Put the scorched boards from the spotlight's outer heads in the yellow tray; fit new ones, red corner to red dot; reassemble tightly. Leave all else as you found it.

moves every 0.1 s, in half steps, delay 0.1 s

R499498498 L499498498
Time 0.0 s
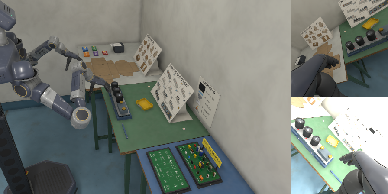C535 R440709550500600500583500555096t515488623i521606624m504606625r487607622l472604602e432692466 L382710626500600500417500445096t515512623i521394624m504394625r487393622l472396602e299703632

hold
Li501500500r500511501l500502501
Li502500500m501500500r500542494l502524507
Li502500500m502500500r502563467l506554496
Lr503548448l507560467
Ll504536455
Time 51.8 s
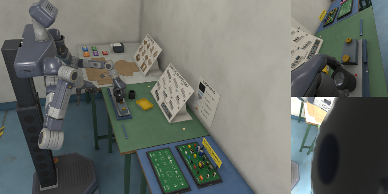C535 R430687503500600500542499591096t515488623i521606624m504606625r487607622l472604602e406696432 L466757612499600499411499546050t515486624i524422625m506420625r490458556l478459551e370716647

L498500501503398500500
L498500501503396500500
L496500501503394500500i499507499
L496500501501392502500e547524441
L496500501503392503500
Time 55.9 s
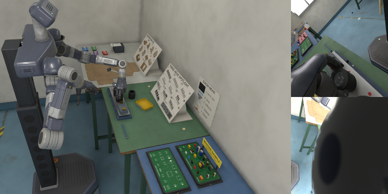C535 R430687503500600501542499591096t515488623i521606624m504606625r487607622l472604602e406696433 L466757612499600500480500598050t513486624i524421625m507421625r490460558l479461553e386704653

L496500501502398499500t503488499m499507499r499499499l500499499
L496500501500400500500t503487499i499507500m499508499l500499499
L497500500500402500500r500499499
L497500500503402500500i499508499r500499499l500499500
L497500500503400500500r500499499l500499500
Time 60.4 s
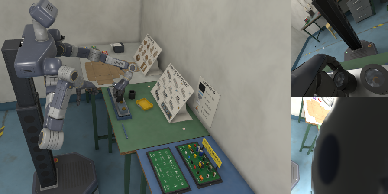C535 R430687503500600501542499591096t515488623i521606624m504606625r487607622l472604602e406696432 L466757612500600500573501568050t515487624i524422625m506421625r490459558l479459552e416690643

L496500501502434499500i500504500m501505499r499499499l500499499
L497500503502410499500t502488499
L497500503500404500500i499505500r500499499e414536541
L497498503500404500500t503488499m500506499r500498499
L497498503500402500500t503489499
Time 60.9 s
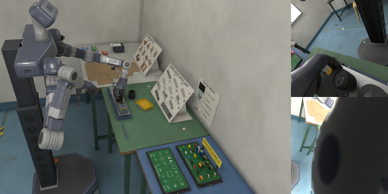C535 R430687503500600501542499591096t515488623i521606624m504606625r487607622l472604602e406696432 L465756612499600500513500599050t514486624i524422626m506421625r490458556l478458551e396699653

L497498503502402499500t504490499e404540514
L497498503502404499500
L496498501500404500500
L496498501500402500500
L496498501502402499500t502489499i499507499m500508498
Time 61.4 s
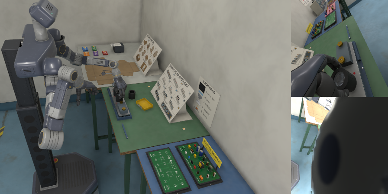C535 R430687503500600501542499591096t515488623i521606624m504606625r487607622l472604602e406696432 L466756612499600500429499570050t515485624i524421626m506420626r490457556l478458551e373710652

L496498501502404499500i499508499
L496498501502404499500m500509498
L496496501501402502500t502489499e499556425
L498496501501402502500i499509499
L498496501503402500500e536534435
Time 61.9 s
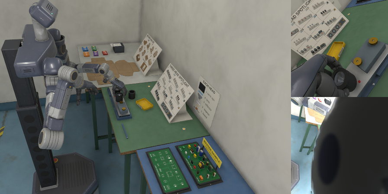C535 R430687503500600500542500591096t515488623i521606624m504606625r487607622l472604602e406696432 L466756612499600499401499486050t517485625i524421625m506420625r490457556l478458551e369725634

L496498501503402500500
L497498500503404500500t499488498i499507499e572504467
L499498498502430499500
L499496498502468499500
hold
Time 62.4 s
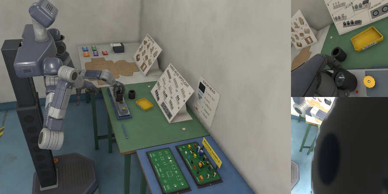C535 R430687503500600500542500591096t515488623i521606624m504606625r487607622l472604602e406696432 L466756612500600500439500420050t516486624i524422625m506421625r490457556l478458551e382727626

hold
L497498503m500506499
L500490503
L501478504
L500460503
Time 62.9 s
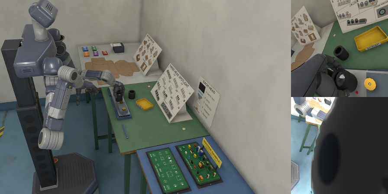C535 R430687503500600500542499591096t515488623i521606624m504606625r487607622l472604602e406696432 L466754613500600500440500420050t516486624i524422625m506421625r490457556l478458551e383726627

L497444500498500501500
L497442497
L500446494500504500500e534478518
L510454481500516500500
L522464461500530500500
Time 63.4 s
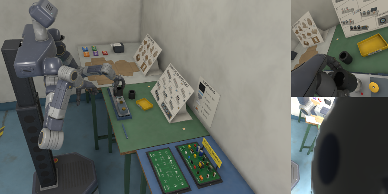C535 R430687503500600501542499591096t515488623i521606624m504606625r487607622l472604602e406696432 L466740612500600500438500421050t516486624i524422625m506421625r490457556l478458551e391721630

L535476433500546500500
L545484411500562500500
L551494399500570500500t499488499m501506499e544474499
L552504395499574498500e544472499
L552516395499574498500e542476493
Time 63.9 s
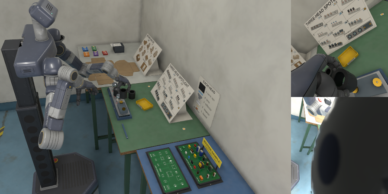C535 R430687503500600500542499591096t515488623i521606624m504606625r487607622l472604602e406696432 L478736589499600501407499464050t515487624i524422625m506421625r490457556l478458551e403715630

L552526398497572500500e541478486
L550538402497570500500e540478482
L547552407497566497500e536480477
L539566425497554497500
L529574444497542497500
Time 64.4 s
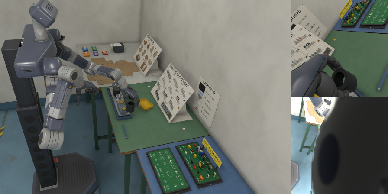C535 R430687503500600501542499591096t515488623i521606624m504606625r487607622l472604602e406696432 L492746562499600501404498529050t515487624i524422625m506421625r490457556l478458551e414709624

L516572466497526497500
L505566485499512498500
L500554497t501487499
L498540501
L497528500499500498500
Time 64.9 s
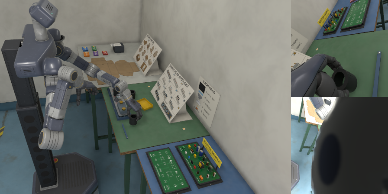C535 R430687503500600500542499591096t515488623i521606624m504606625r487607622l472604602e406696432 L496764555499600500411499545050t515486624i524422625m506421625r490457556l478458551e414711619

L498518501t501490499i500504500m500505499
Lt500497500i500502500m500502500
Lt499501500i500499500m500499500
Lt499502500i499498500m500498500
Lt499503500i499497500m500496500
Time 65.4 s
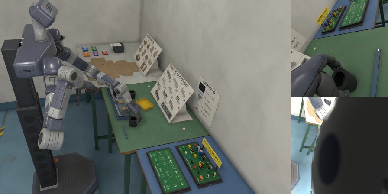C535 R430687502500600501542499591096t515488623i521606624m504606625r487607622l472604602e406696432 L496767555500600500411500545053t515488625i524421625m506420625r490457556l478458551e414712618

Lt500504500i500496500m500495500
Lt500505500i500494500m500494500r500502504l500502504
L496498501t500503500r500501503l500501503
Lr500502506l501502505
Lr500501504l500500503
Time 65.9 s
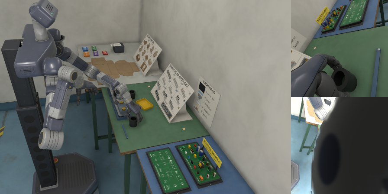C535 R430687503500600501542499591096t515488623i521606624m504606625r487607622l472604602e406696432 L496767555500600500411500545065t515493625i523414625m506413625r490458559l478460554e414712619

Lr500500504l500500503
Lr500500502l500500502
Lr500500502
Lr500500502l501500501
Lr500500502l501500501
L498496501r500501501
L498478501r500501501l500501501
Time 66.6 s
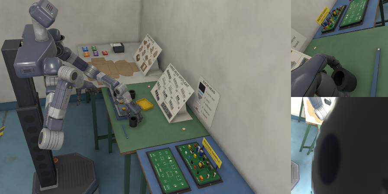C535 R430687503500600501542499591096t515488623i521606624m504606625r487607622l472604602e406696432 L496767555499600500411499545065t514494625i523414625m506413625r490459566l479460559e414712619

L497460500
L497456500e512484511
L498462501
L497478503
hold
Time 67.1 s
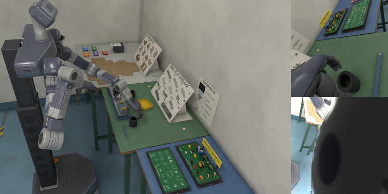C535 R430687503500600501542499591096t515488623i521606624m504606625r487607622l472604602e406696432 L496758555500600500411500545065t514494625i523414625m506413625r490460566l479461560e416709621

L498498501
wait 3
Li500499500
Lt501504500i500494501m500497500r500501505l501500501
Lt501511500i499487500m499491500r499499524l501502514
Lt500516499i498487500m498485501r497474549l499490538
